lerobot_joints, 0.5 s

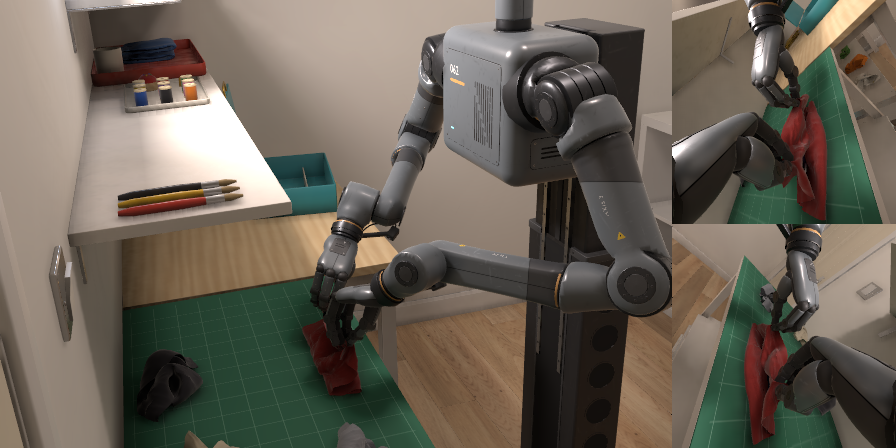R joints -8 49 -50 126 4 -35 4, 392 -83 863, 31 0 -95, 50 85 17, 0, tips 17 43 121, 24 56 124, 6 55 123, -13 51 121. L joints -9 40 -47 125 11 -40 -10, 399 56 864, 32 -2 -95, -45 88 -17, 0, tips 16 -44 121, 24 -55 124, 6 -55 124, -13 -52 121. Torso joints 757. Base. Camera 732 1206 1581, -25 -89 -38, -95 29 -6
{"right_j1.pos": -7.5, "right_j2.pos": 48.8, "right_j3.pos": -50.2, "right_j4.pos": 126.0, "right_j5.pos": 4.5, "right_j6.pos": -35.1, "right_j7.pos": 4.2, "right_grip.pos": 0, "right_thumb_x.pos": 17.2, "right_thumb_y.pos": 43.1, "right_thumb_z.pos": 121.0, "right_index_x.pos": 24.3, "right_index_y.pos": 55.8, "right_index_z.pos": 124.2, "right_middle_x.pos": 5.6, "right_middle_y.pos": 54.9, "right_middle_z.pos": 123.4, "right_ring_x.pos": -12.9, "right_ring_y.pos": 51.0, "right_ring_z.pos": 121.3, "left_j1.pos": -8.6, "left_j2.pos": 39.8, "left_j3.pos": -47.2, "left_j4.pos": 124.9, "left_j5.pos": 10.7, "left_j6.pos": -39.8, "left_j7.pos": -9.6, "left_grip.pos": 0, "left_thumb_x.pos": 16.5, "left_thumb_y.pos": -43.7, "left_thumb_z.pos": 121.0, "left_index_x.pos": 24.3, "left_index_y.pos": -55.4, "left_index_z.pos": 124.1, "left_middle_x.pos": 5.6, "left_middle_y.pos": -55.2, "left_middle_z.pos": 123.6, "left_ring_x.pos": -13.0, "left_ring_y.pos": -51.9, "left_ring_z.pos": 121.0, "t1.pos": 756.9, "forward.pos": 0.0, "left.pos": 0.0, "turn_left.pos": 0.0}

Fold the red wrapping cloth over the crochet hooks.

{"right_j1.pos": -17.1, "right_j2.pos": 44.1, "right_j3.pos": -49.1, "right_j4.pos": 121.8, "right_j5.pos": -7.6, "right_j6.pos": -26.9, "right_j7.pos": 2.9, "right_grip.pos": 0, "right_thumb_x.pos": 19.3, "right_thumb_y.pos": 55.1, "right_thumb_z.pos": 116.0, "right_index_x.pos": 23.3, "right_index_y.pos": 45.7, "right_index_z.pos": 120.1, "right_middle_x.pos": 5.6, "right_middle_y.pos": 51.1, "right_middle_z.pos": 121.6, "right_ring_x.pos": -13.0, "right_ring_y.pos": 50.9, "right_ring_z.pos": 121.3, "left_j1.pos": -16.8, "left_j2.pos": 37.2, "left_j3.pos": -47.8, "left_j4.pos": 121.6, "left_j5.pos": 0.7, "left_j6.pos": -30.9, "left_j7.pos": -11.4, "left_grip.pos": 0, "left_thumb_x.pos": 18.6, "left_thumb_y.pos": -55.5, "left_thumb_z.pos": 116.1, "left_index_x.pos": 23.3, "left_index_y.pos": -46.5, "left_index_z.pos": 120.9, "left_middle_x.pos": 5.6, "left_middle_y.pos": -51.6, "left_middle_z.pos": 122.2, "left_ring_x.pos": -13.2, "left_ring_y.pos": -52.6, "left_ring_z.pos": 121.0, "t1.pos": 756.9, "forward.pos": 0.0, "left.pos": 0.0, "turn_left.pos": 0.0}
